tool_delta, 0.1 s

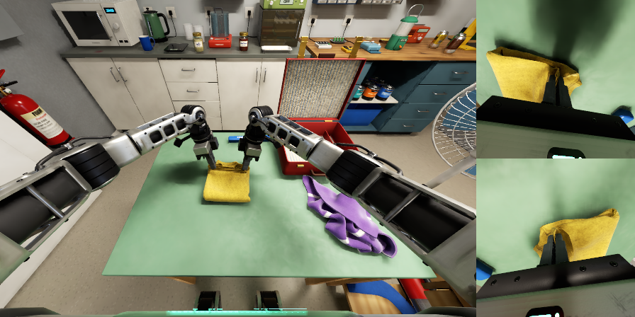R 27 484 387, -21 96 -18, 4 -17 -98, 3. L -98 484 394, 21 96 -18, 4 18 98, 4. Base. Head 0 49. Camera 525, 0 75 66, 100 0 0

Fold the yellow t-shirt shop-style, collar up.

R500498501499501501517 L500502500501500499516 B500500500
